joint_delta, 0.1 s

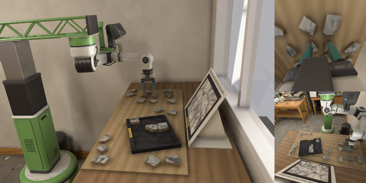R joints -95 83 92 106 -83 -90 77, 652 277 77, -1 0 -100, -100 -4 1, 59. Torso joints 435. Base. Camera 809 -1148 605, -16 92 -35, 99 14 -7

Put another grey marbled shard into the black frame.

R468493492424508506495500 B500500500
